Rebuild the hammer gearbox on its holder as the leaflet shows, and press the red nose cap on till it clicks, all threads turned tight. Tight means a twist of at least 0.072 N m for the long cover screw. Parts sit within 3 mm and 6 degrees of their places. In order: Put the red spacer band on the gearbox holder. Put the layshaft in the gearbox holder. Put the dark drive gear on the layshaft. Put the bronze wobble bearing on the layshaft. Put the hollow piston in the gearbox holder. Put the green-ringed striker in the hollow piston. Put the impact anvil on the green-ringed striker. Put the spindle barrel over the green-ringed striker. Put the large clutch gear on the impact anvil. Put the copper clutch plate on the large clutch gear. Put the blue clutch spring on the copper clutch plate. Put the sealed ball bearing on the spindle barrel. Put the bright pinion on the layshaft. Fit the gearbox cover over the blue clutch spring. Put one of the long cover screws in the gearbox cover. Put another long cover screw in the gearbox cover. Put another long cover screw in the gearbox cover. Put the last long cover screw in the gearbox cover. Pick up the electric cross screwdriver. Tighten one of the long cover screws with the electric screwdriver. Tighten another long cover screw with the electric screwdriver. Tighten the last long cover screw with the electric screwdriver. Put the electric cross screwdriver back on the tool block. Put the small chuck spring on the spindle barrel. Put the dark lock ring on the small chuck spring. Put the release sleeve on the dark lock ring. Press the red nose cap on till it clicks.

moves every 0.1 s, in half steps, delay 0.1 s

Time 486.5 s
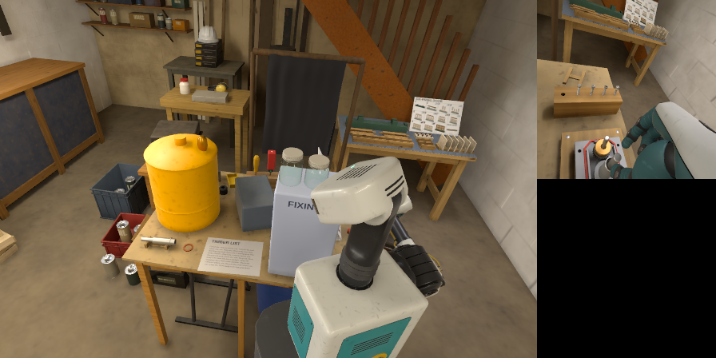C535 R646722505485596522569494573012t515528625i515566625m507544570r490540565l479539559e630689396

R463396492514480496500m500500502
R455396492514478496500m500500502
R453398491514478496500m500500502
R454398493516478495500
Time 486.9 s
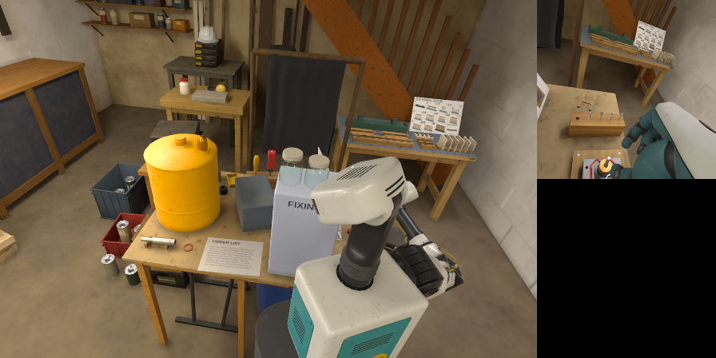C535 R639701505485595529558485580012t515528625i515566625m507543573r490540566l479539559e640682392

R454398493516478495500
R454398493514478496500
R452396494514476496500
R455398494516478495500
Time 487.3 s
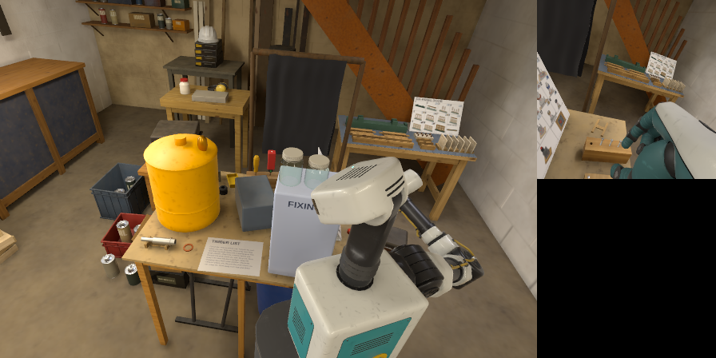C535 R630680503483591537544474586011t515528625i515566625m507543574r490540566l479539559e649671391

R453398495516478495500
R453400495514478496500
R453396495517476497500
R455398494516478495500
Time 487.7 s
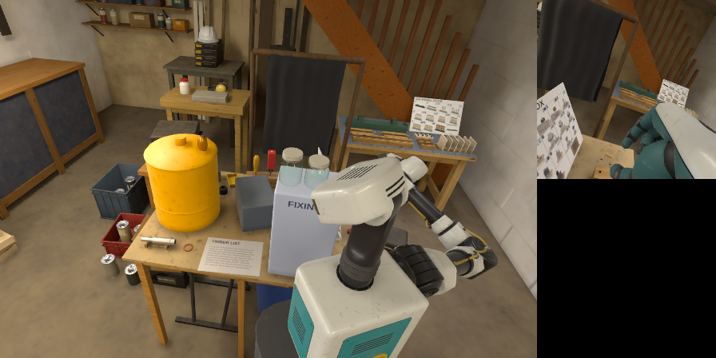C535 R620660502480588543529463588011t515528625i515566625m507543574r490540566l479539559e653661392

R455396494516478495500
R451398496516478495500
R451400496516478495500
R451400496516478495500
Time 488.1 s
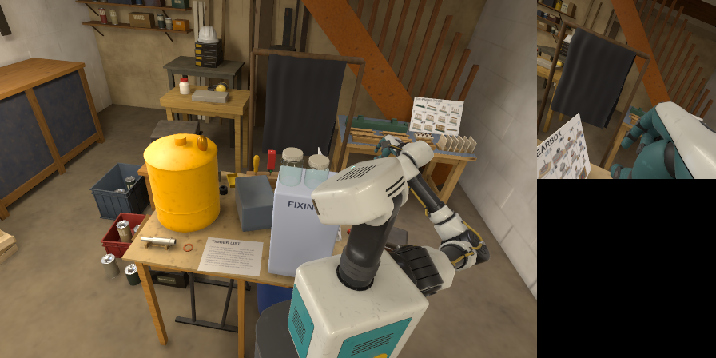C535 R611639501475583550513452587011t515528625i515566625m507543574r490540566l479539559e649661399

R453398495516478495500
R454396493516478495500
R454398493516478495500
R454396493516478495500
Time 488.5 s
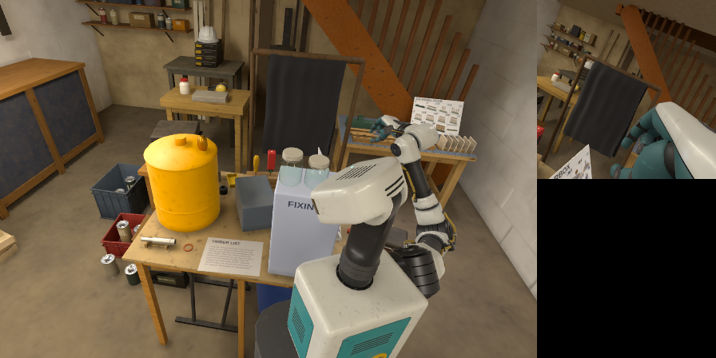C535 R602618501470578554498443582011t515528625i515566625m507543574r490540566l479539559e635662414

R455396494516478495500
R454398493516478495500
R454398493516478495500
R454398490516478495500
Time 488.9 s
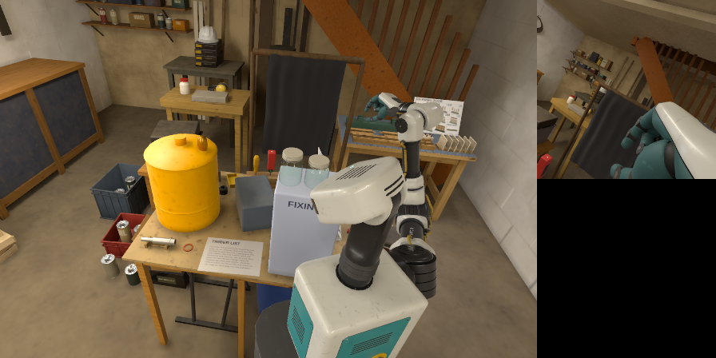C535 R592597500463573557483434574011t515528625i515566625m507543574r490540566l479539559e619653428

R454398490517478497500
R454400481517478497500
R454404469516478495500
R453410456516478495500
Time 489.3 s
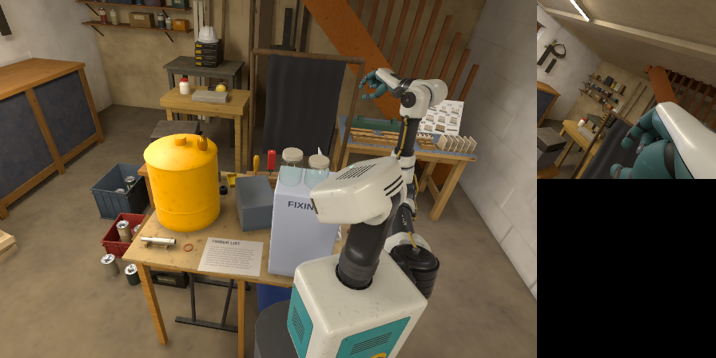C535 R583577498456568558470427562011t515528625i515566625m507543574r490540566l479539559e605638435

R450418444516478495500
R456438445516480495500
R468466458512484497500
R483490475508490498500
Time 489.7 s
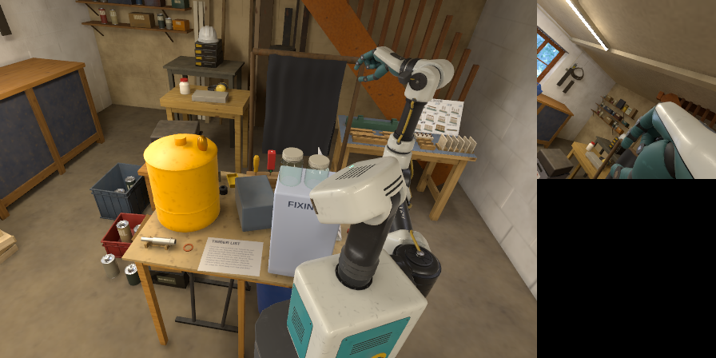C535 R573560488449563558458423548011t515528625i515566625m507543574r490540566l479539559e598626437

hold
hold
hold
hold
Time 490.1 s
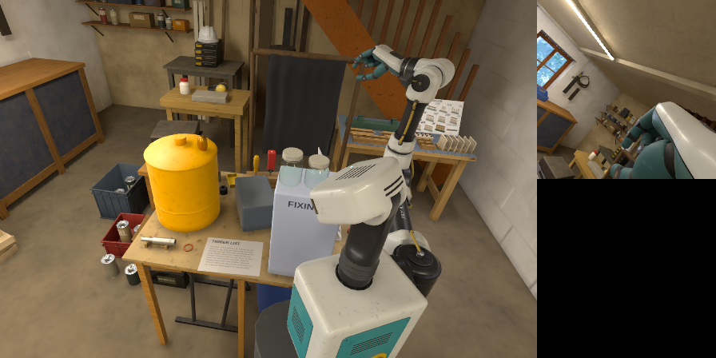C535 R571560486447562558455422543011t515528625i515566625m507543574r490540566l479539559e599626436

hold
hold
R497496495
hold
R498494497
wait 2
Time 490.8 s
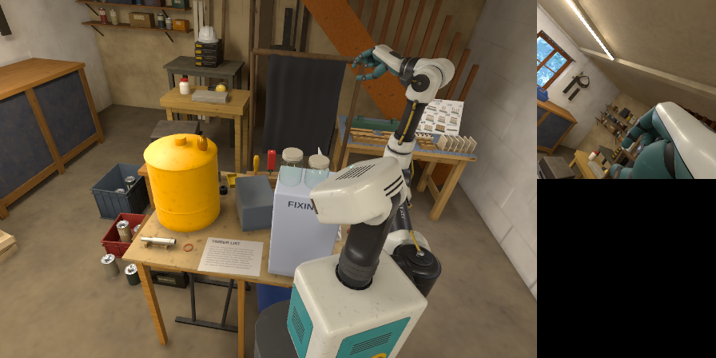C535 R571559486447562558455422543011t515528625i515566625m507543574r490540566l479539559e599626436

hold
Rt499499500i500502501m500500501
Rt499491502i500512503m499501512
Rt499477502i503525502m498512533
Rt500467499i506529499m497543547
Rt501470497i505526497m498557537
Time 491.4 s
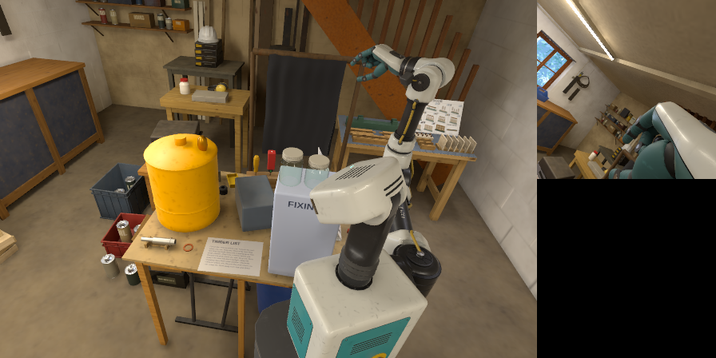C535 R571559486447562558455422543028t514518627i515579628m506544589r490540566l479539559e599626436

Rt501481496i506516497m502542517
Ri504508498m503525501
Rm502511499
hold
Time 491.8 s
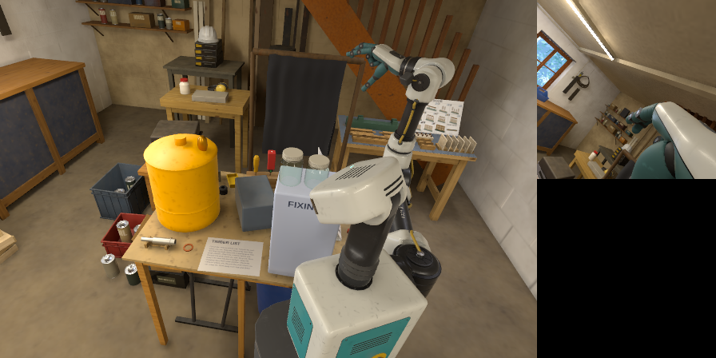C535 R571559486447562558455422543096t515489623i523605624m506600626r490540566l479539559e599626436

hold
B499502502
B495508510
B489517523
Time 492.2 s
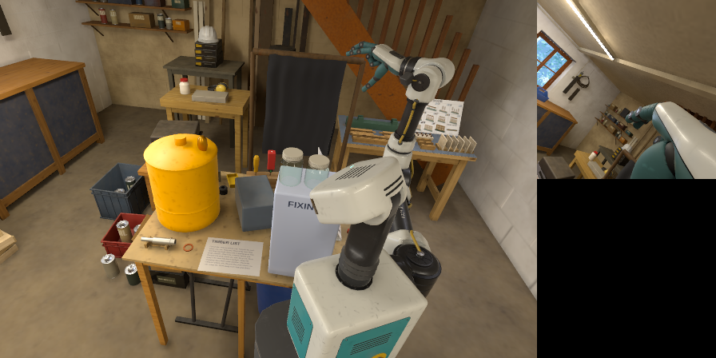C535 R571559486447562558455422543096t515488623i524606624m506606625r490540566l479539559e598626436

B483526536
B478534547
B474540554
R496496493 B472543558
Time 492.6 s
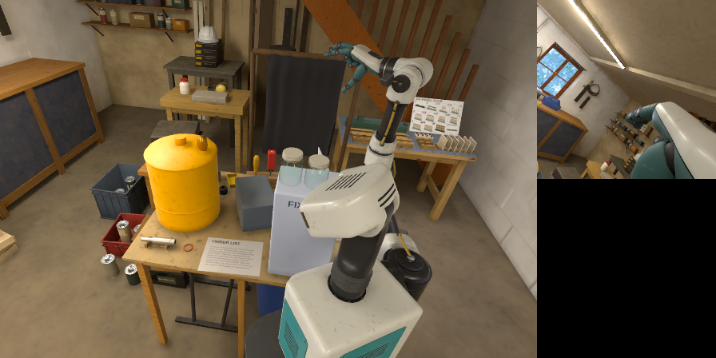C535 R548559478441562552451422538096t515488623i524606624m506606625r490540566l479539559e580626432

B471542558
B473540555
B477535548
B482527538
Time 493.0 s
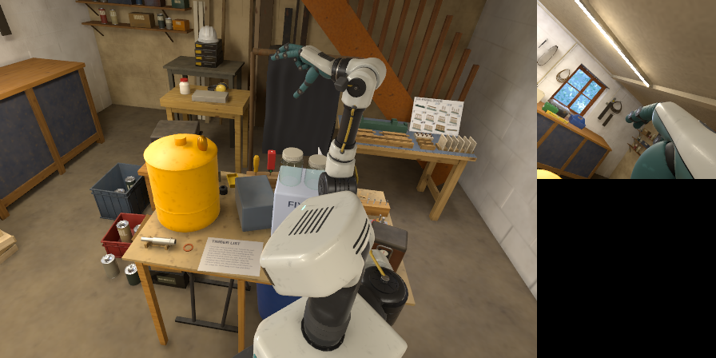C535 R510559459434562542445422529096t515488623i524606624m506606625r490540566l479539559e551626420

B487519526
B494509513
B502502507
B510499510
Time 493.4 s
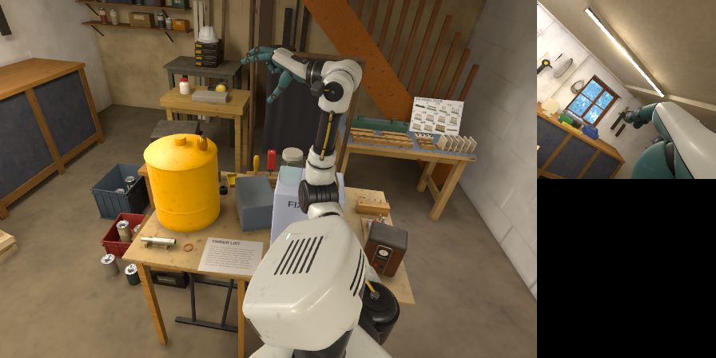C535 R494559447430562536443422525096t515488623i524606624m506606625r490540566l479539559e539626412

B518499519
B525499529
R480498498500498500500 B531499537
R486498497 B536499544
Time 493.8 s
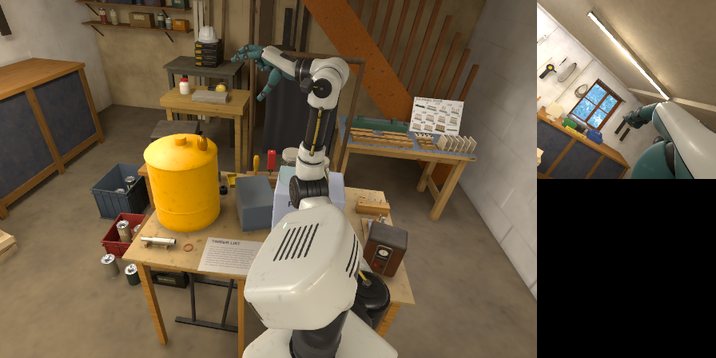C535 R484559453428562532442421522096t515488623i524606624m506606625r490540566l479539559e528626419

B541499549
B544499552
B545499554
B545499554
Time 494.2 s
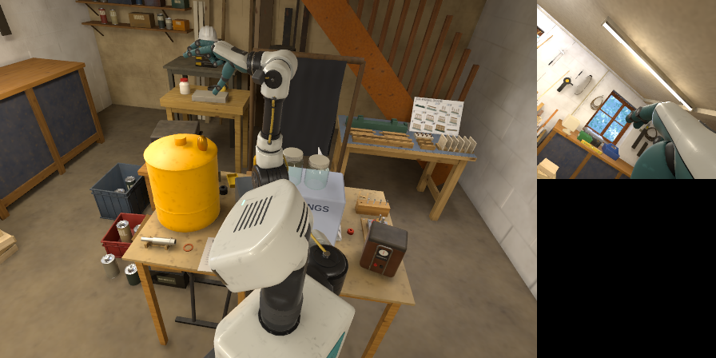C535 R451559459424562521440421513096t515488623i524606624m506606625r490540566l479539559e501626433

B544499552
B541499549
B536499544
B531499537
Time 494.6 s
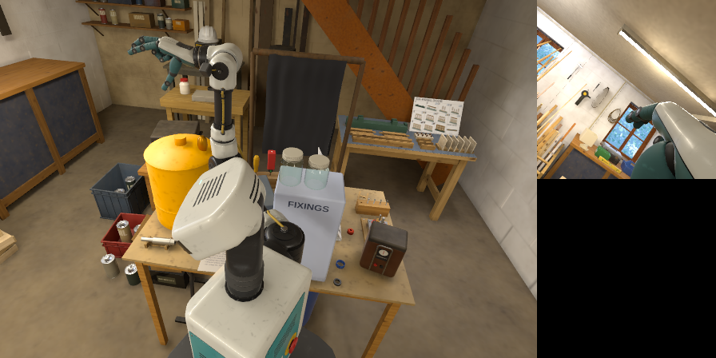C535 R414560462422562509438421503096t515488623i524606624m506606625r490540566l479539559e468626443

B525499530
B518499522
B510500512
hold
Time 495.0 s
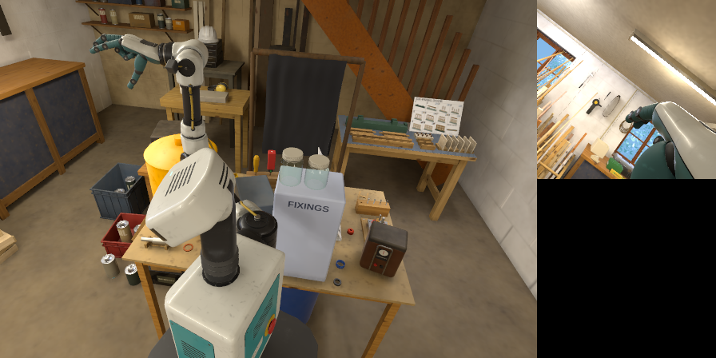C535 R394560461421562501438421498096t515488623i524606624m506606625r490540566l479539559e449626447

hold
hold
hold
hold
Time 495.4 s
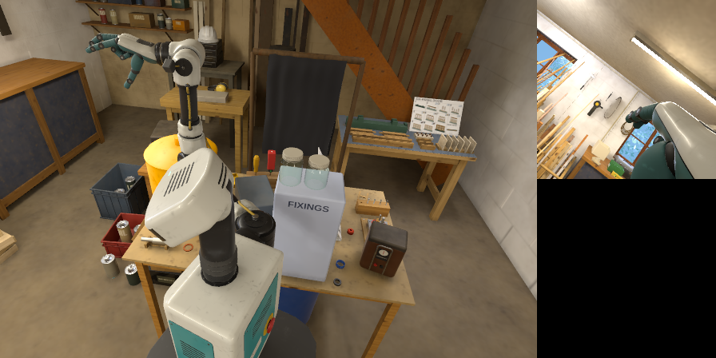C535 R393559460421561501439421497096t515488623i524606624m506606625r490540566l479539559e448626447

hold
hold
hold
hold
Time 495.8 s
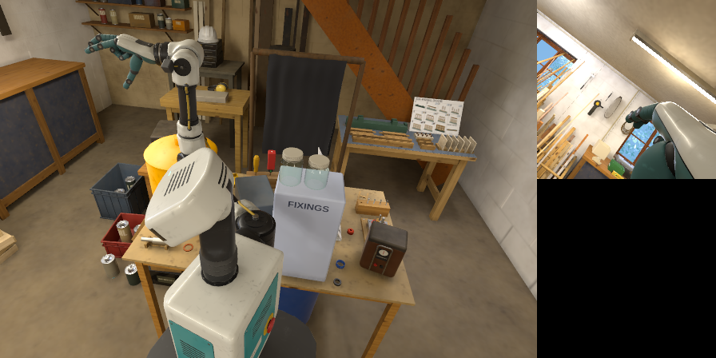C535 R392560460421562501438421497096t515488623i524606624m506606625r490540566l479539559e447626447

hold
hold
hold
hold
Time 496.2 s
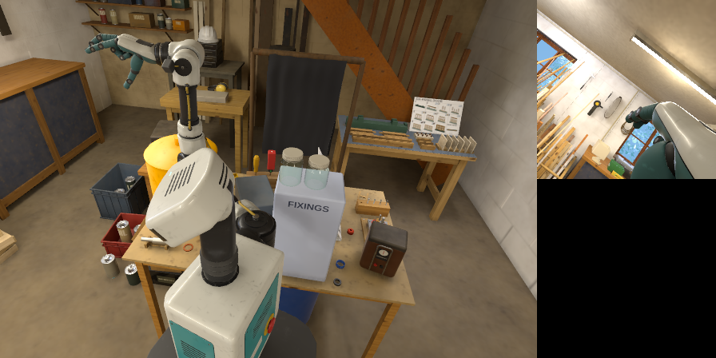C535 R393559460421562501438421497096t515488623i524606624m506606625r490540566l479539559e448626447

R499524498499508498500t500517502i500486501m500489500
R500552500497516495500t500518502i500484501m500488500
R499582503495524491500t500515501i500487500m500489500
R498596504496528489500t500511500i500488500m500488500
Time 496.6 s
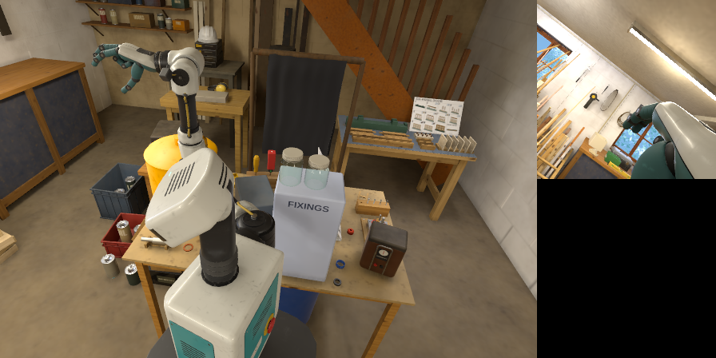C535 R392567461423563506437423503076t515503625i524591625m506596625r490540566l479539559e448632447

R496608505496530489500t500512500i500487500m500488500
R496610505496532489500t500507500i500489500m500488500
R497608507496532489500t500504500i500495500m500489500
R496608505495532487500t500503500i500498500m500495500
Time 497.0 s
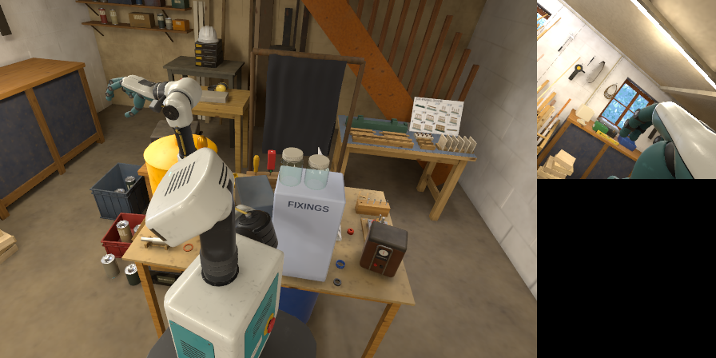C535 R392590464431569520434428520051t515514625i524578625m506582626r490540566l479539559e449651446

R497608507493532488500m500496500
R497610507493532488500t500501500i500498500
R495610508495532487500t500506499i500496500m500495499r500500499l500501499
R495608508495532487500t500501500i500499500m500500499r500500501l500501500
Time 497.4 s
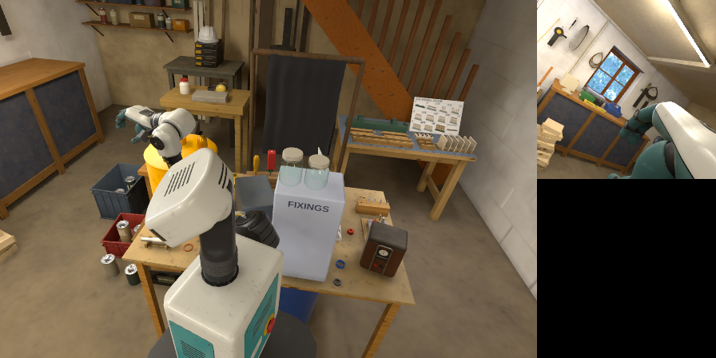C535 R392614466442576531435435539044t515516625i524576625m506576626r490540566l479539559e447669437

R495608508496532489500i500501500m500501500
R495610508496532489500r500500501l500500501
R495608508495532487500
R493610509495532487500
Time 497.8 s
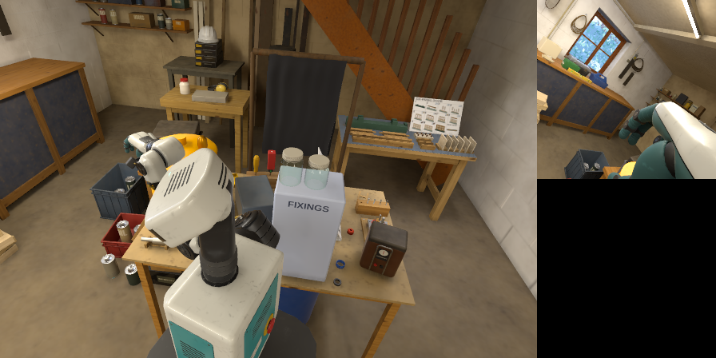C535 R391638469456581539441441556043t515518625i524576625m506576625r490540566l479539560e446685421

R493610509496532489500
R493610509496532489500
R494610510495532487500
R494610510495532487500
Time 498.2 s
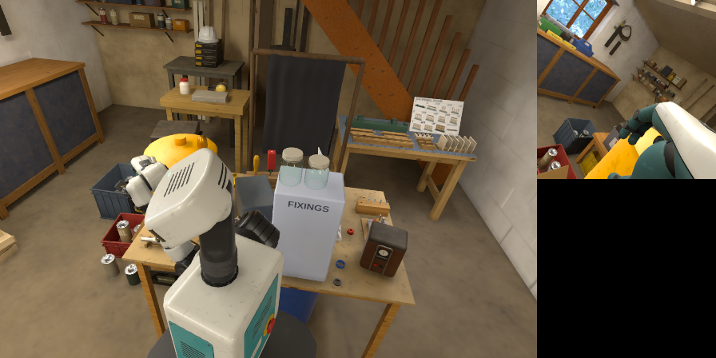C535 R390661472473586544451448570044t515518625i524576625m506576625r490540566l479539560e448697406

R494610510496532489500
R496610509496532489500
R496610509496532489500
R494608510496532489500
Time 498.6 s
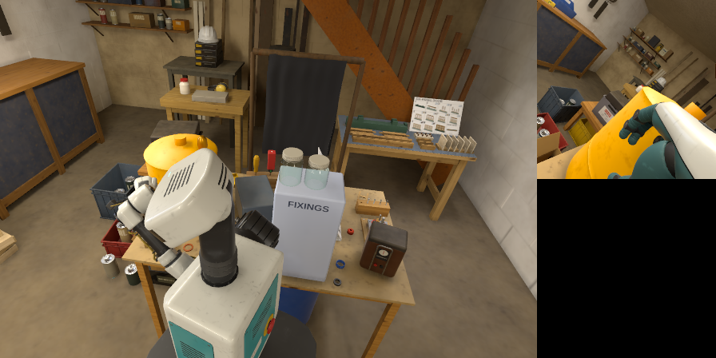C535 R390685474491589545465455582044t515518625i524576625m506576625r490540566l479539560e452703397

R494610510496532489500
R494608510495532491500
R496610512494532490500
R496608512494530490500
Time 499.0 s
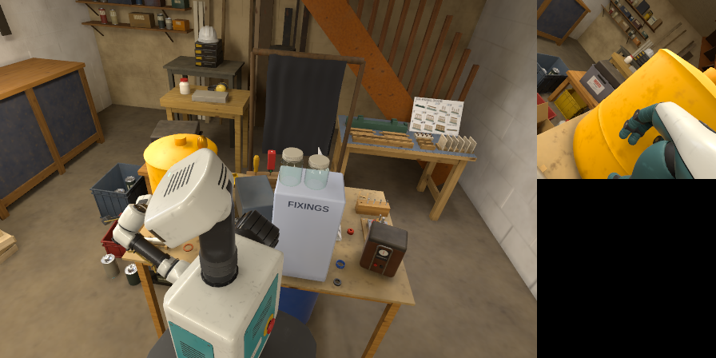C535 R389709477508591541482461590044t515518625i524576625m506576625r490540566l479539560e453704395

R496606512494530490500
R496604512495530491500
R497586511498526492500
R500566507498520492500
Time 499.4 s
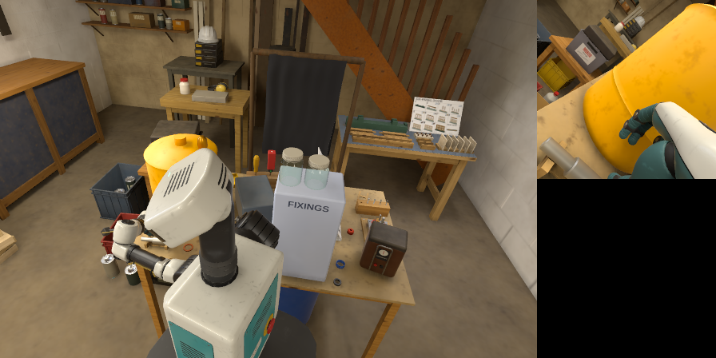C535 R389732480523591534499465594044t515518625i524576625m506576625r490540566l479539560e448699398

R501536502
hold
hold
hold
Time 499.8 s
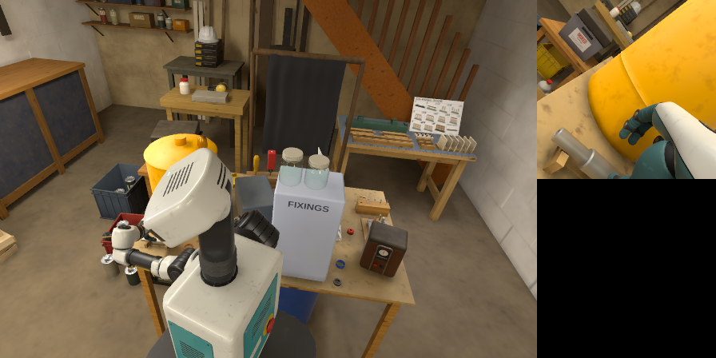C535 R389739481528591532504466594044t515518625i524576625m506576625r490540566l479539560e444695401

hold
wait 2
R499498498
R499498498500502500500
hold
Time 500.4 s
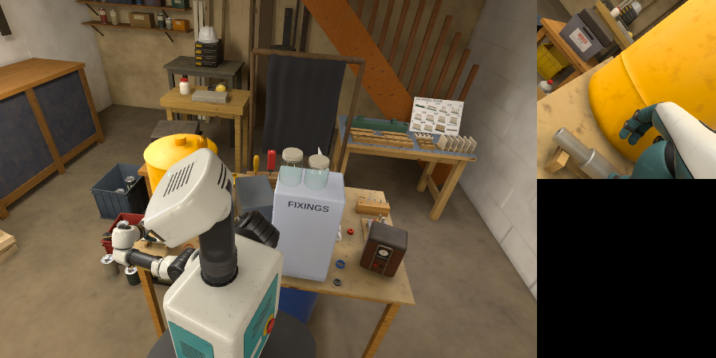C535 R389739481528591532504466594044t515518625i524576625m506576625r490540566l479539560e444695401

hold
hold
R502512499500502500500
R500528500500504500500
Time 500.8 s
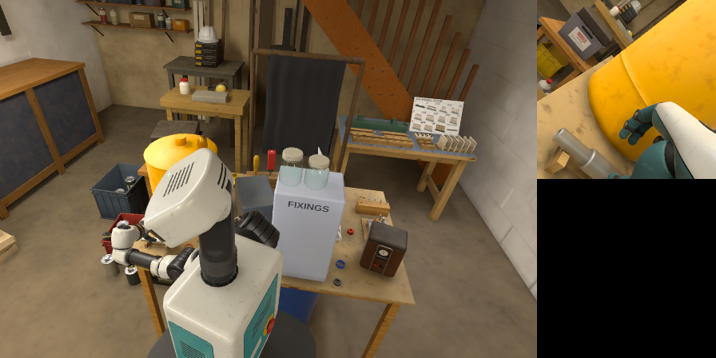C535 R389739481528591532505466594044t515518625i524576625m506576625r490540566l479539560e443694402

R500534500500504500500
R499532498
R501528497501502502500
R501524497
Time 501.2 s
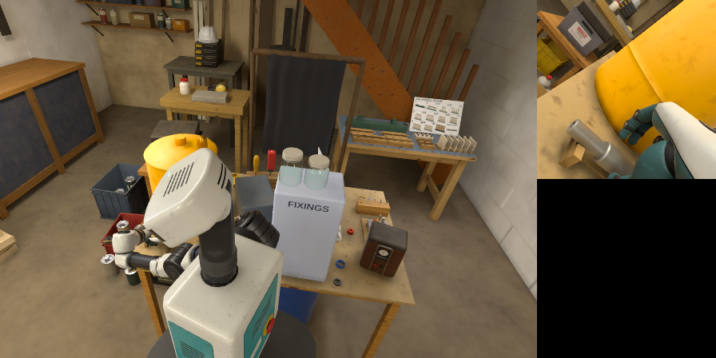C535 R388747481529591531507466594044t515518625i524576625m506576625r490540566l479539560e441691403

R501514497
hold
hold
hold
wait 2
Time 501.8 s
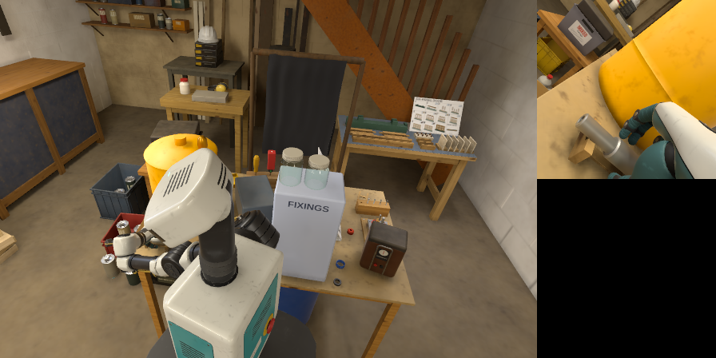C535 R388750481528591531508466594044t515518625i524576625m506576625r490540566l479539560e439689404

R503494498
hold
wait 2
R501496497t500506500i500495500m500495500
hold
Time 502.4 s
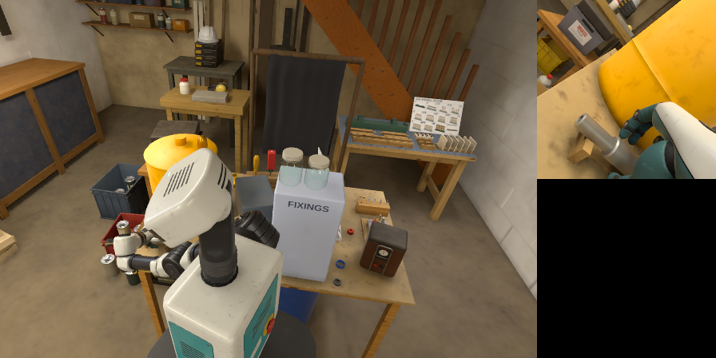C535 R389750481528591531508466594044t515518625i524576625m506576625r490540566l479539560e440690404

Rt500506500i500495500m500495500
Rt500505500i500495500m500495500
Rt500505500i500495500m500495500
Rt499505500i500495500m500495500
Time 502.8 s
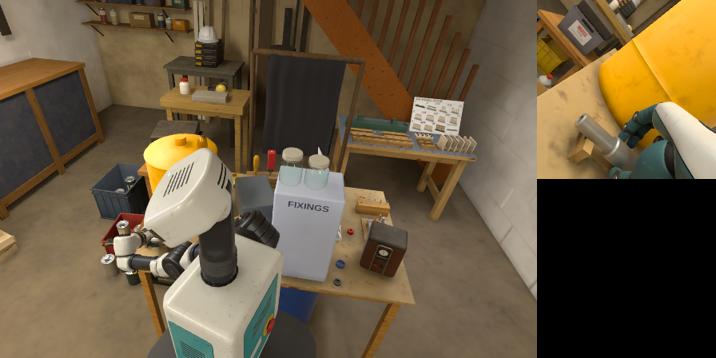C535 R389750481528591531508466594030t516524625i524570625m506570625r490540566l479539560e440690404

Rt499500500i500500499m500495500
Rt500507498i499497499m500497499r500500499
Rt502518495i499492498m500493497r500500497l500500498
Rt503528490i498486496m500489494l501500497
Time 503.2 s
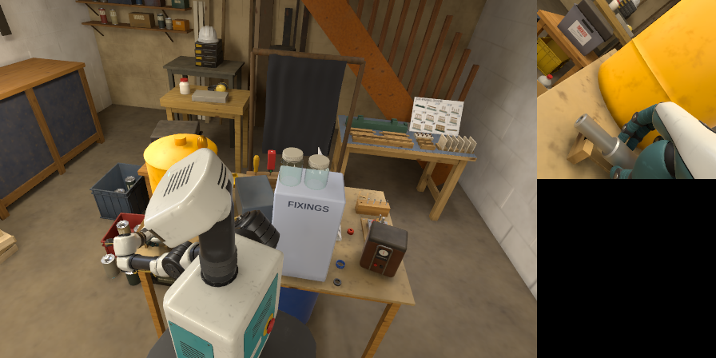C535 R389750481528591531508466594026t515526625i523568625m506567626r490540566l479539560e440690404

R501494497t503528489i498486496m499487494r500500497
R501484497t503528490i498485496m499486495r500500497l501501497
R501474497r500500497
R502464499m500487495r500500497l500500498
